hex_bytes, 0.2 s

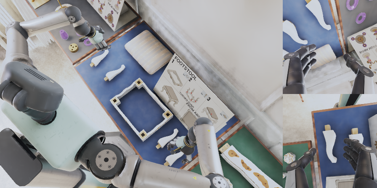R 95 1291 181, -29 93 -21, -57 1 82, 74, tips 0 -47 145, 23 45 146, 0 45 146, -23 45 146. L -298 1184 808, 24 92 32, -20 -27 94, 75, tips 0 47 145, 23 -45 147, 0 -45 147, -23 -45 147. Base. Camera 1379, -7 93 37, 100 7 0

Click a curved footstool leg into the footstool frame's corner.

7F97FD81180080080068A8008008008008008008008008008008008008FA7CE8BE8929A765366C800800800800800800800800800800800800800800800
